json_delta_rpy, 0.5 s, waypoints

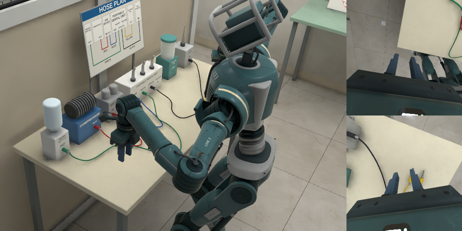R 251 -613 886, 14 -32 -94, -92 -39 0, 31. L 318 401 1025, 4 -2 -100, -19 -98 1, 31. Base. Camera -159 1399 1977, 25 -78 -57, -93 -36 8

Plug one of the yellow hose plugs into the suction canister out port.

{"right": {"position": {"x": -52.9, "y": 27.4, "z": -12.4}, "rotation": {"roll": 0.6, "pitch": 0.4, "yaw": -19.4}}, "left": {"position": {"x": 0.0, "y": 0.0, "z": -0.1}}}
